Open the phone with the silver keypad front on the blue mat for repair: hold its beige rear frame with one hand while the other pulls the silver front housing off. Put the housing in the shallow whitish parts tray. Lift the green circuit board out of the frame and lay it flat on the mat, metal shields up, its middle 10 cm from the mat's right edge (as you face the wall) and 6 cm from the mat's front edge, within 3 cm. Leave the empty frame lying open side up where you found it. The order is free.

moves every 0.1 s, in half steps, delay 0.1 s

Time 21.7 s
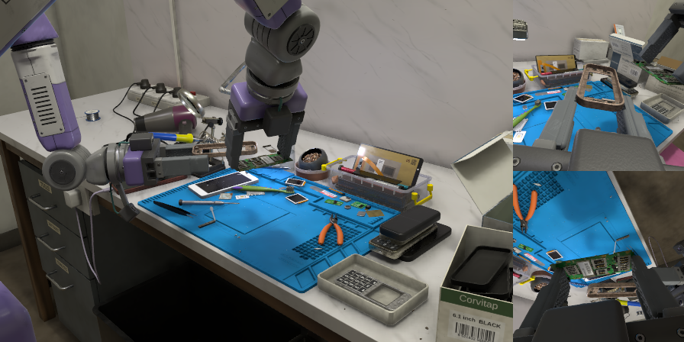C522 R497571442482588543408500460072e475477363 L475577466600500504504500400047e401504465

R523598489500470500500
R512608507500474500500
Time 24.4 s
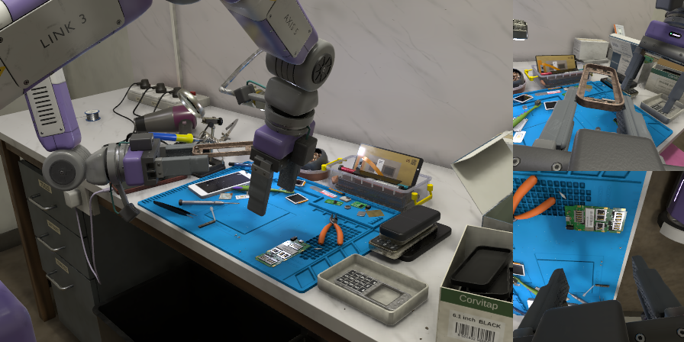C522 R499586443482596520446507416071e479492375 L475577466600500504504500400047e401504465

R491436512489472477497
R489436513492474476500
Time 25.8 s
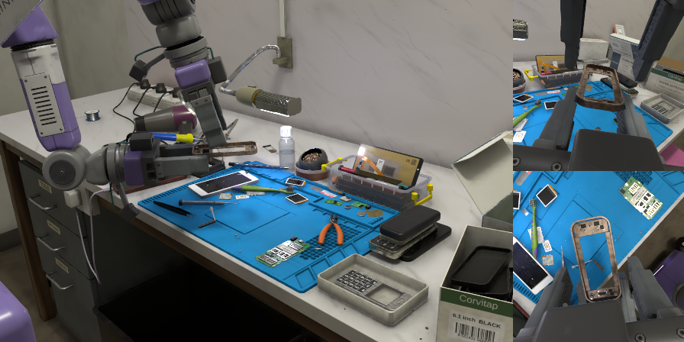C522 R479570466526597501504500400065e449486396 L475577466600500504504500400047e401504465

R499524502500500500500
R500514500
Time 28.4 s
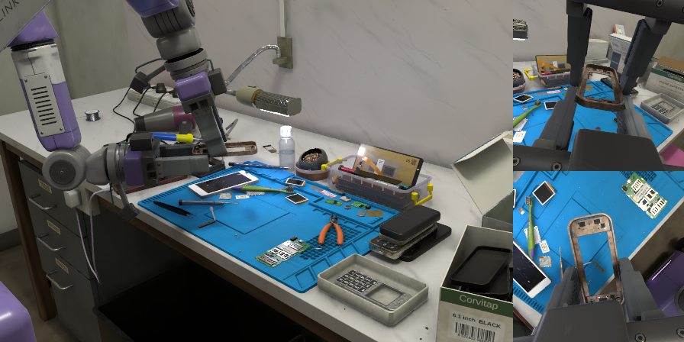C522 R479574466526597501504500400047e449488398 L475577466600500504504500400047e401504465

hold
hold
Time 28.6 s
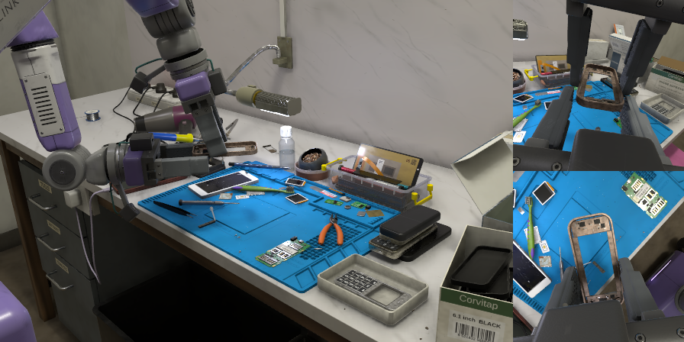C522 R479574466526597501504500400047e449488398 L475577466600500504504500400060e401504465

R511500500 L487500500
R527500501 L467500499
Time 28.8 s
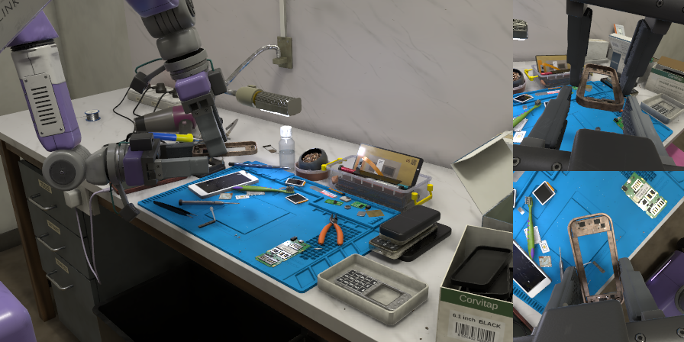C522 R479574466526597501504500400047e449488398 L475577466600500504504500400060e401504465

R537508503500496500500 L448500498
R535520504500488500500 L435500498
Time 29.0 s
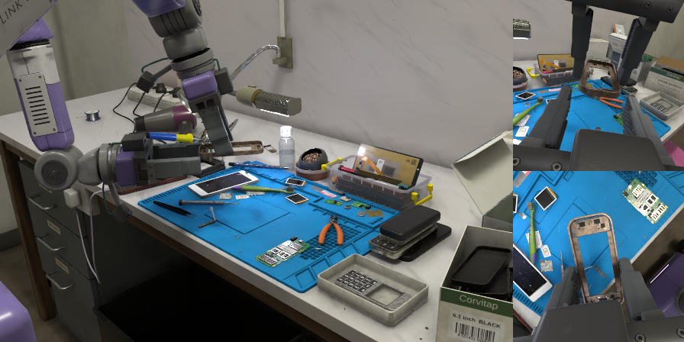C522 R483574466526597501504500400047e450489398 L470577466600500504504500400060e399504465

R529534508500478500500 L430500498
R526546511500470500500 L429500498e474498512
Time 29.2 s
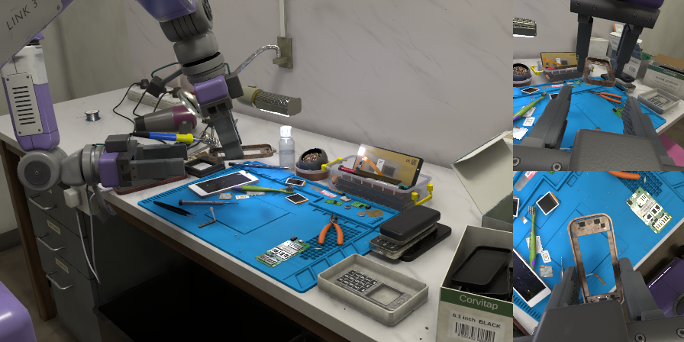C522 R486576467526597503510500400047e453491398 L463577465600500504504500400060e396503467

R523554513500464500500 L437500497
R526556511500462500500 L450502497
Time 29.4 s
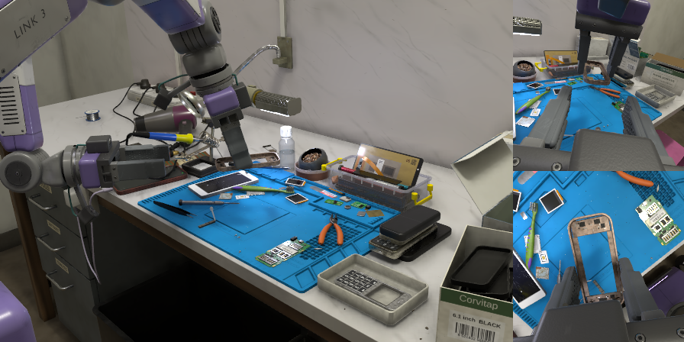C522 R489582468525597505521500402047e455494399 L455577465600500504504500400060e393502468

R524560511500462500500 L468500499
R523558513502462501500 L485500499
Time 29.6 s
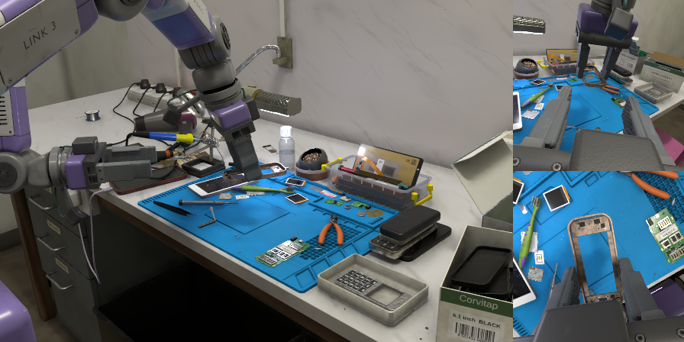C522 R492588469524597509535500406047e458498399 L451577465600500504504500400060e391503469

R523556513502462501500
R524554511500464500500
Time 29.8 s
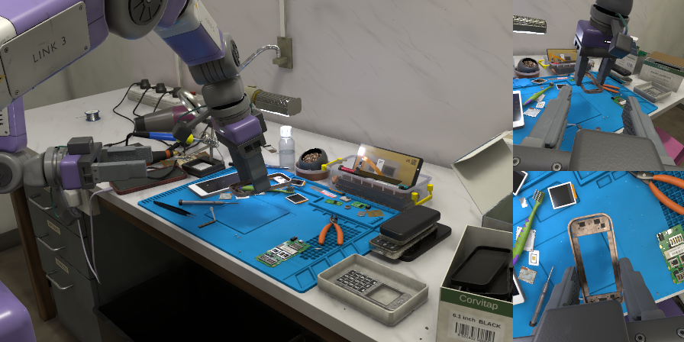C522 R494594471522597513548500412047e461503399 L449577465600500504504500400060e390503470

R520550509501470498500
R514540507501476498500
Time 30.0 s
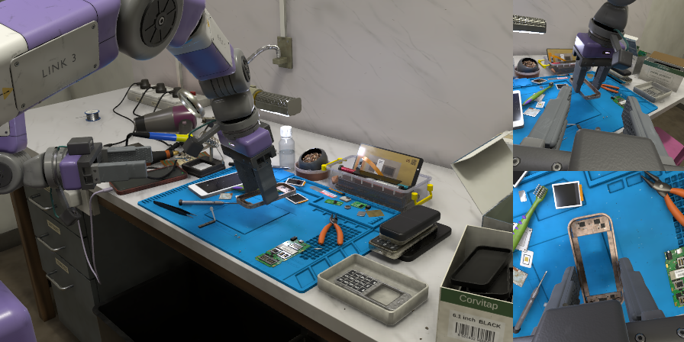C522 R497600472521597515559500419047e463508399 L450577465600500504504500400060e390503470

R509532505500484500500
R506524502502492501500
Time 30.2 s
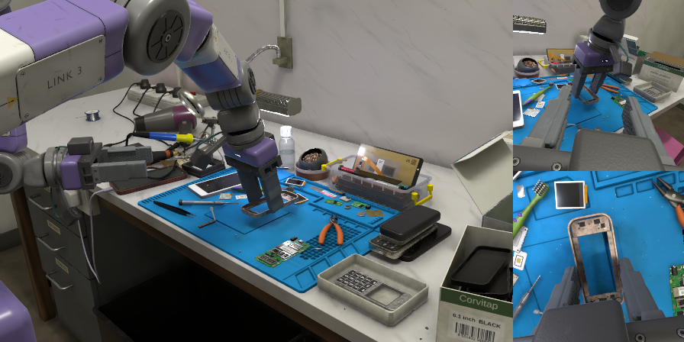C522 R498604472520597517565500424047e465512399 L450577465600500504504500400060e390503470

R504522501502496501500
R502520501500498500500
